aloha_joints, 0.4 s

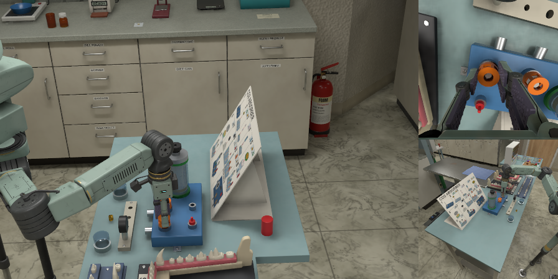R joints 37 100 -77 106 -76 99 -152, 675 138 81, 0 0 -100, -68 73 0, 33. Torso joints 611. Base. Camera 1444 -910 1090, -43 75 -50, 87 49 -3
[0.651, 1.752, -1.351, 1.851, -1.330, 1.727, -2.648, 0.27, 0.611, 0.000, 0.000, 0.000]

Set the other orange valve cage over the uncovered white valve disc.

[0.652, 1.750, -1.354, 1.854, -1.333, 1.724, -2.647, 0.37, 0.611, 0.000, 0.000, 0.000]
